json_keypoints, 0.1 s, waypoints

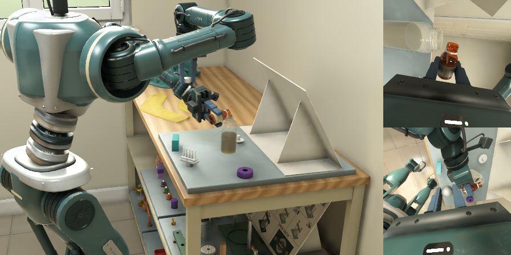R 426 -60 263, 0 -1 -100, 89 -46 0, 25. L 460 -166 150, -18 -96 -22, -20 -18 96, 35. Base. Camera -643 -1168 692, 65 67 -36, 72 -70 1
{"right": {"points": [426.0, -59.1, 383.0, 405.7, -49.9, 262.9, 446.0, -71.0, 263.1]}, "left": {"points": [481.1, -50.5, 176.1, 454.0, -170.5, 176.3, 465.1, -160.7, 123.7]}, "base": [0.0, 0.0, 0.000]}

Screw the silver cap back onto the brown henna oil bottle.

{"right": {"points": [426.5, -59.1, 381.8, 409.0, -51.4, 261.7, 443.7, -69.6, 261.9]}, "left": {"points": [481.2, -50.5, 176.9, 454.8, -170.0, 174.1, 464.6, -161.3, 127.7]}, "base": [0.1, 0.3, -0.001]}
